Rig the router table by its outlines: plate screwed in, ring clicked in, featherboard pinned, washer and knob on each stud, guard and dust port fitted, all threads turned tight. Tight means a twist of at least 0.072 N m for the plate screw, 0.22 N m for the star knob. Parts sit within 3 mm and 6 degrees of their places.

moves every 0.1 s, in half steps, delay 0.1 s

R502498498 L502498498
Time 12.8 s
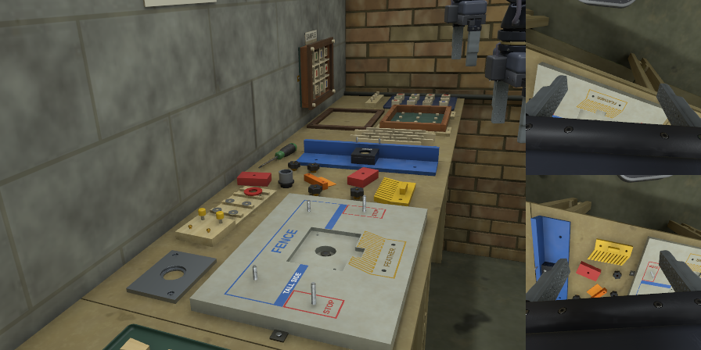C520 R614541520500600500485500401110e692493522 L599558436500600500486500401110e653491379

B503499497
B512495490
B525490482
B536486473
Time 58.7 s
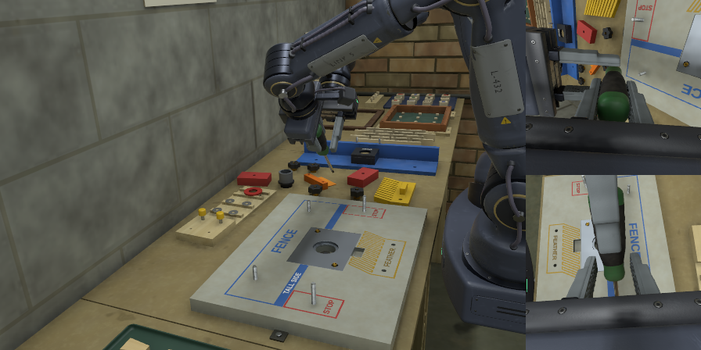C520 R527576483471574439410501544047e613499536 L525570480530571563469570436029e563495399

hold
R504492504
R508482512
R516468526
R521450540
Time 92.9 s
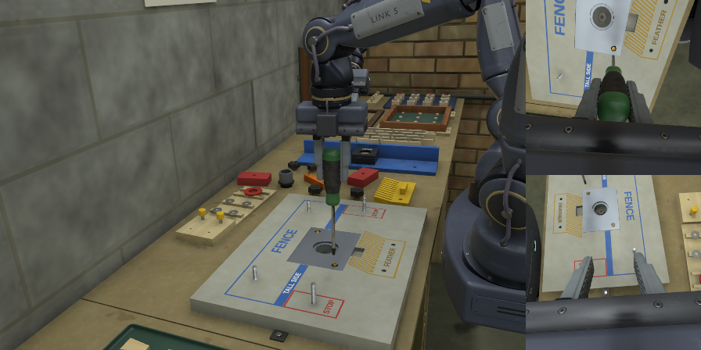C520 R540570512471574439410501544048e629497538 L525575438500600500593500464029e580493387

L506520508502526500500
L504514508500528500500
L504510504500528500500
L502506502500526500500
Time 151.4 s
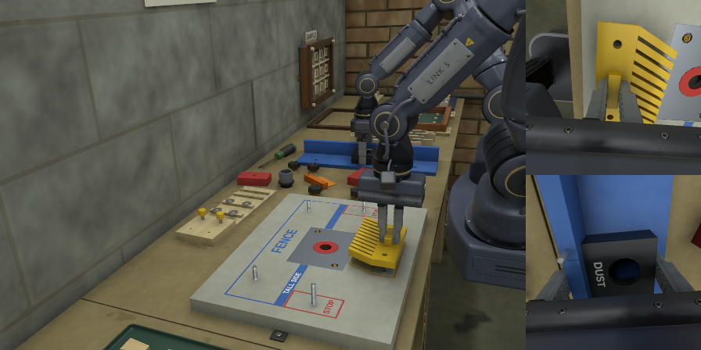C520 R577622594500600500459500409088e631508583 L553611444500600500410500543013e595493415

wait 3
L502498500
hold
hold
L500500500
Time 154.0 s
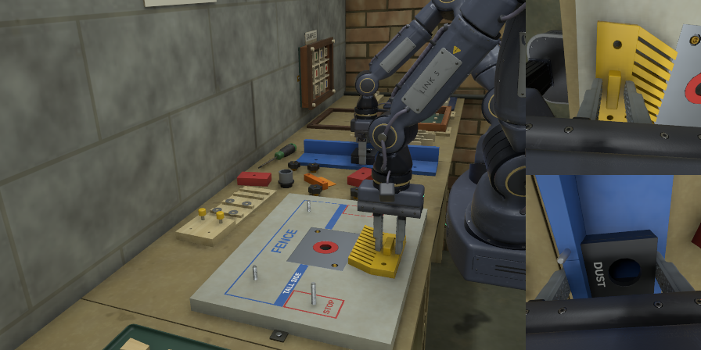C520 R577622594500600500458500409088e631508583 L553615444500600500410500543026e590494416

L498466500500498500506
L486460508500492500500
L470462519502482500500
L441472537504466498500
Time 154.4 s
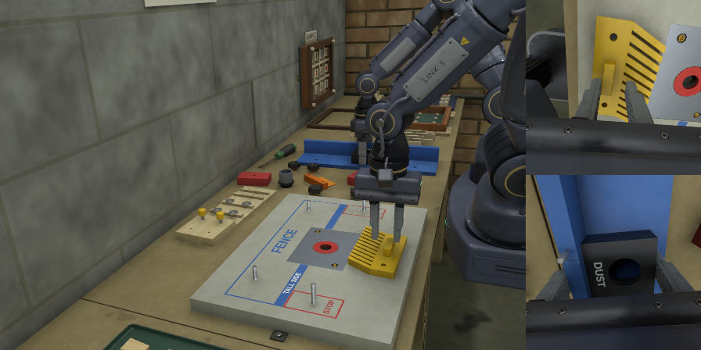C520 R577622594500600500458500409088e631508583 L550609446500600500408500539032e595493415

L413484552506452498500
L399492562506444498500
L397494564506440500500
L399496564506440502500
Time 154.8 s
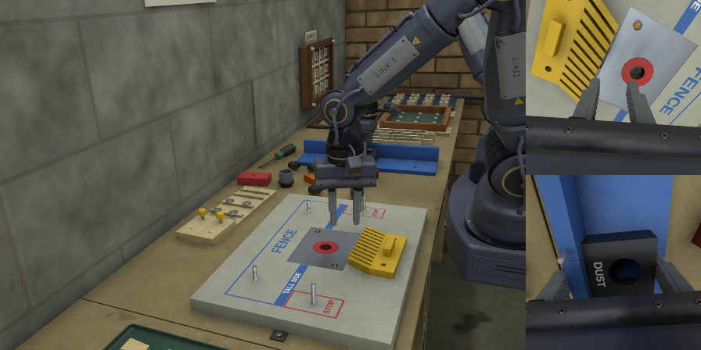C520 R577622594500600500459500409088e632508583 L531605458501600504400501504032e581495420

L395496566508440502500
L395498564508442504500
L397498562506442504500
L397498562506440504500
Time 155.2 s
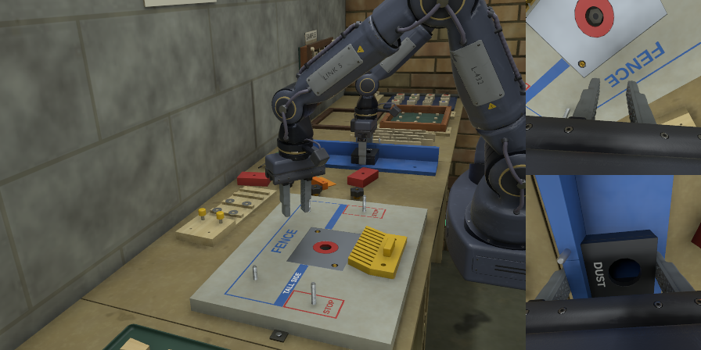C520 R577622594500600500459500409088e632508583 L508605473497600508409501459032e565500430

L395500562506440506500
L395502562504442506500
L393504562504442506500
L401508556504444506500
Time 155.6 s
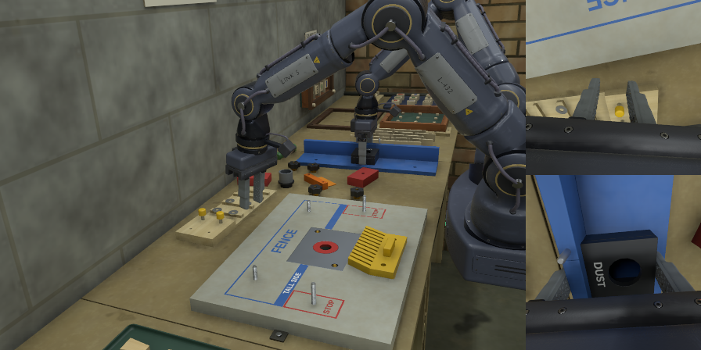C520 R577622594500600500458500409088e632508583 L485605487491599508435500424032e552509445

L413512548504450508500
L443518531502468506500
L472522513502484504500
L490514502
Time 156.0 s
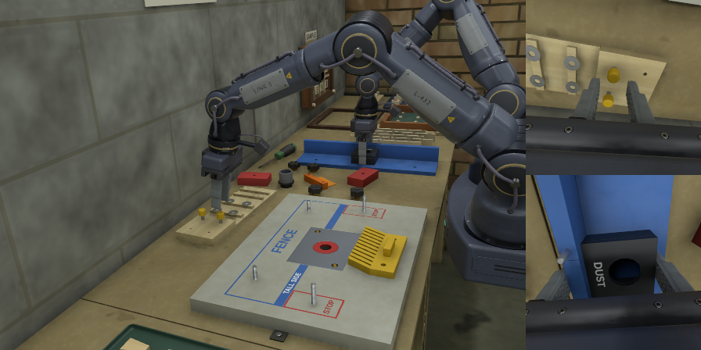C520 R577622594500600500458500409088e632508583 L470609497485599506461500408032e544521458

L498504498
L502500498500500500500
hold
L502500498
L504510496
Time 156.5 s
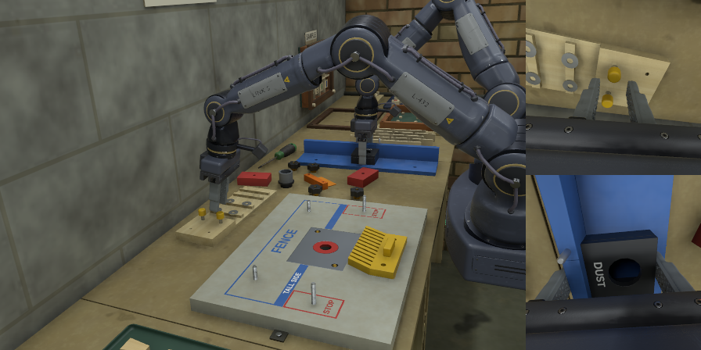C520 R577622594500600500458500409088e632508583 L469610497484599507463500407032e543522459

L504522496
L502526496498500500500
L502524498
L502512498
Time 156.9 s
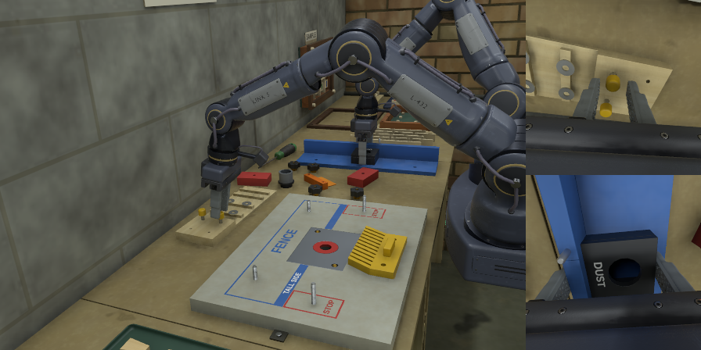C520 R577622594500600500458500409088e632508583 L469615497484599506463500407032e542524460

L502502498
hold
L502498500502500500468
hold
hold
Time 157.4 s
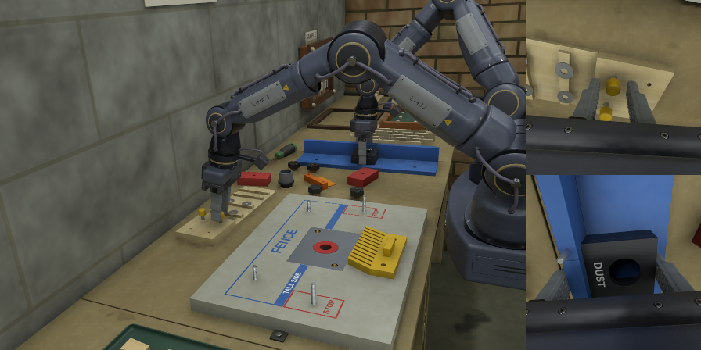C520 R577622594500600500458500409088e632508583 L469616497484599506463500407032e541524460

hold
hold
hold
hold
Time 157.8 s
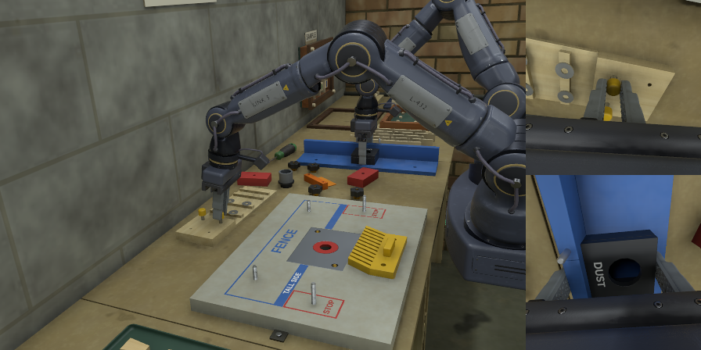C520 R577622594500600500458500409088e632508583 L469616497484599507463500407016e541524460

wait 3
L502498498
hold
hold
L502480498
L504462496
L516450492500496500500
L532448485498492500500
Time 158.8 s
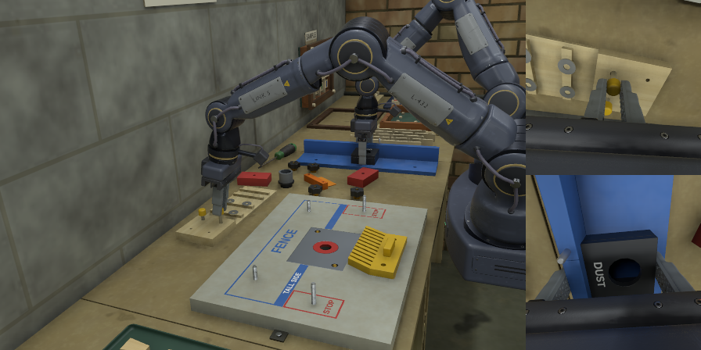C520 R577622594500600500458500409088e632508583 L469612496484599507463500407016e542522459

L563456471498484500500
L593472458500476500500
L611482448500470500500
L615488448500470500500
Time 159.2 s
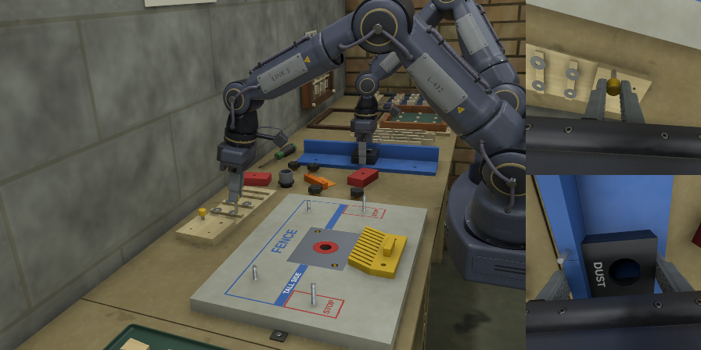C520 R577622594500600500458500409088e632508583 L482604491483598504474500403016e553509454

L613492448500470498500
L615492446500470498500
L613494448500470498500
L615496448500470498500
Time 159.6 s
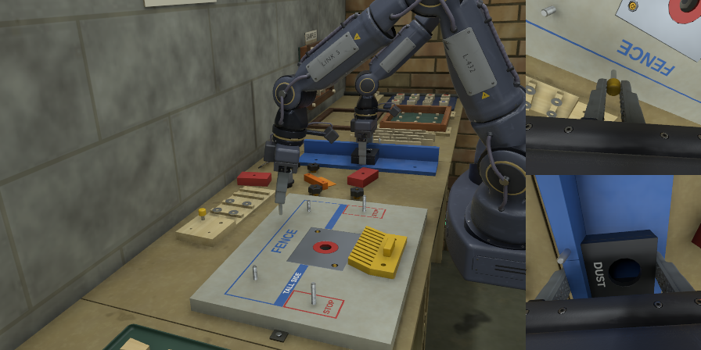C520 R577622594500600500458500409088e632508583 L507601479482598501496500400016e570497445

L613496448498470498500
L613496446498470498500
L615498446498468500500
L611502448500470500500
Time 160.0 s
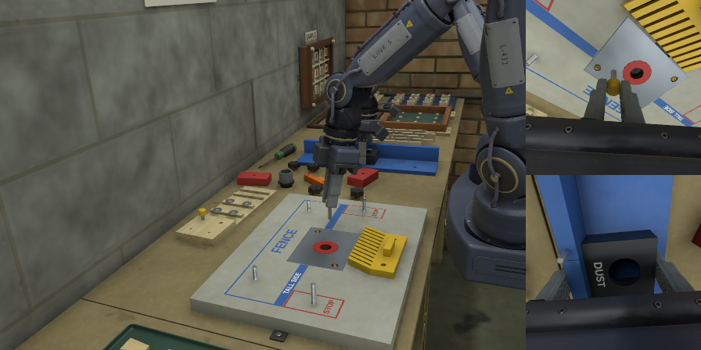C520 R577622594501600500458500409088e631508583 L532601467483599497520500402016e586491431

L607506452500472498500
L595510456498474498500
L561516471498484500500
L530522485500492500500
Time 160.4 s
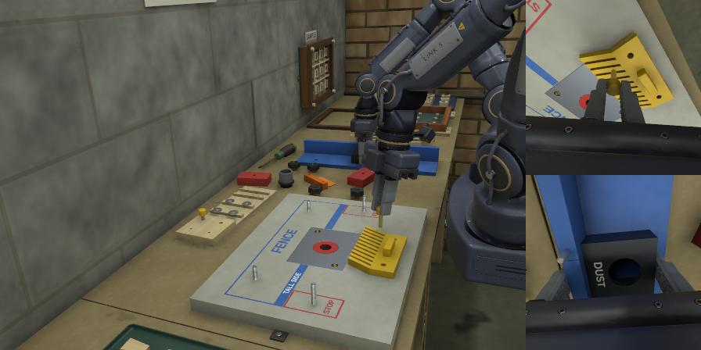C520 R577622594501600500458500409088e631508583 L554602457484599493540500408016e597494411

L512514494
hold
hold
hold
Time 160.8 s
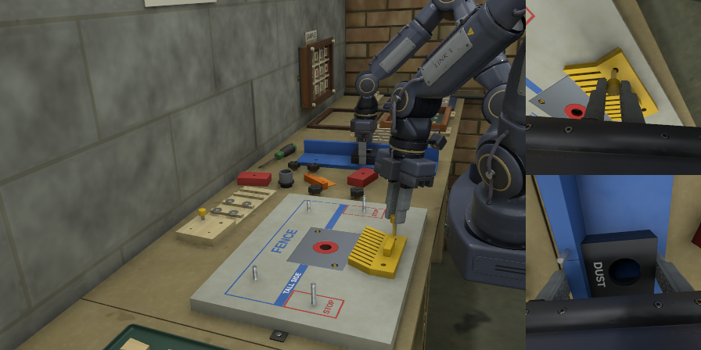C520 R577622594501600500458500409088e631508583 L558605455485599493543500410016e597494411

L500504494
L502508492
L502504494
L502500498500500500500
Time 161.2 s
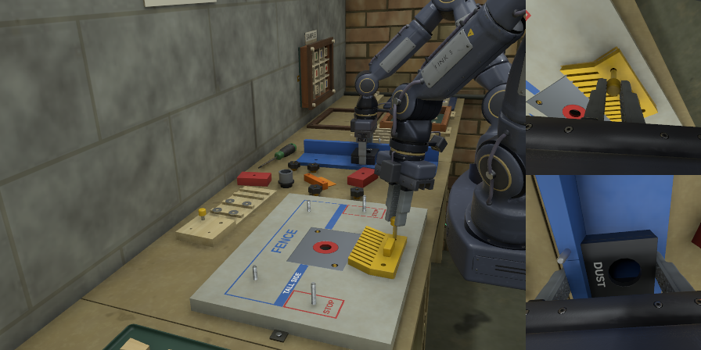C520 R577622594501600500458500409088e631508583 L558606454485599493543500410016e597494411

hold
hold
L500504498
L500508498
L500510498
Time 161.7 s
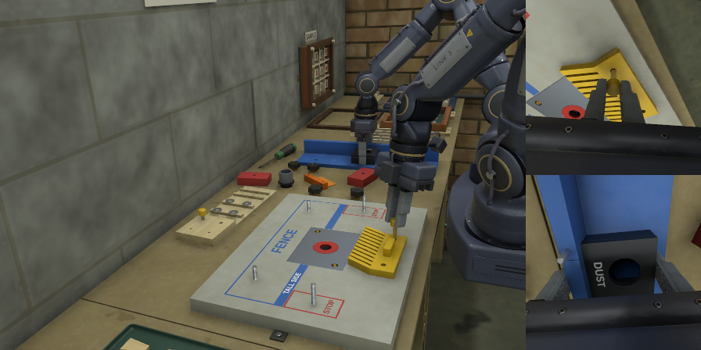C520 R577622594500600500458500409088e631508583 L558607454485599493543500410016e597494412

L502510500
hold
hold
hold
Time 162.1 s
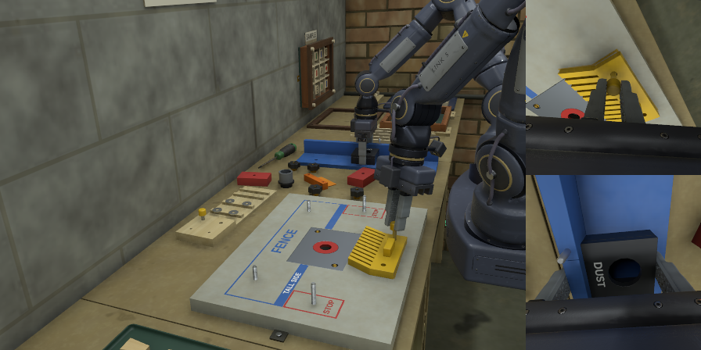C520 R577622594500600500458500409088e631508583 L558609454485599493543500410016e595493415

hold
L500504500
L500508504
L502508502
L502508500
